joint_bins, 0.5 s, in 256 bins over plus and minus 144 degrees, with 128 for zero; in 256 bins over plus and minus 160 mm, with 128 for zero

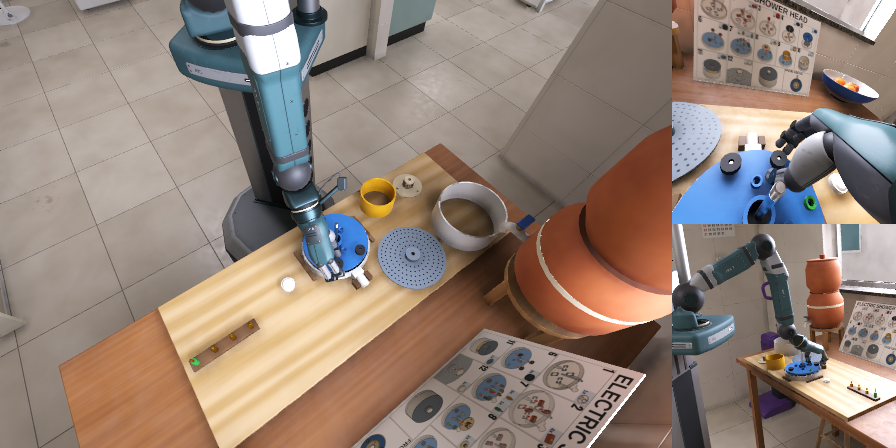R joints -41 57 118 -37 34, 431 364 70, -9 37 -93, 97 25 0, 33, tips 15 23 124, 24 72 126, 7 71 126. Torso joints 728. Base. Camera 732 419 748, -51 -10 -86, -23 97 2

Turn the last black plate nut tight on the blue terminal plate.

126 126 125 137 92 86 128 128 128 128 127 128 128 128 128 128 128 128 128
